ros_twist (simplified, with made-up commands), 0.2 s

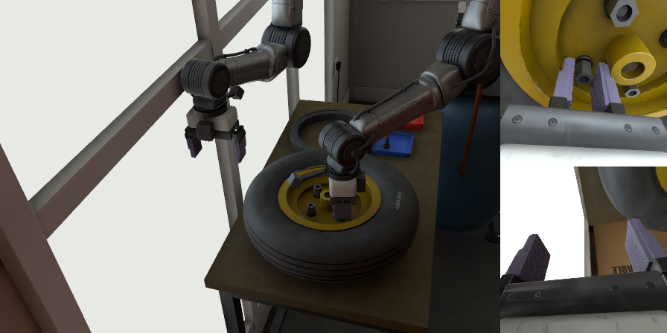R 420 -315 252, 0 0 -100, 0 100 0, 94. L 390 -50 113, 0 0 -100, -97 -23 0, 24. Camera 1198 94 837, -74 -32 -59, -33 94 -10

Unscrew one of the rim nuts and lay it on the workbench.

right_twist: {linear: {x: 0.000, y: 0.000, z: 0.000}, angular: {x: 0.00, y: 0.00, z: 0.00}}
right_gripper: {position: 0.094}
left_twist: {linear: {x: 0.004, y: 0.006, z: -0.001}, angular: {x: 0.01, y: -0.01, z: -2.24}}
left_gripper: {position: 0.024}
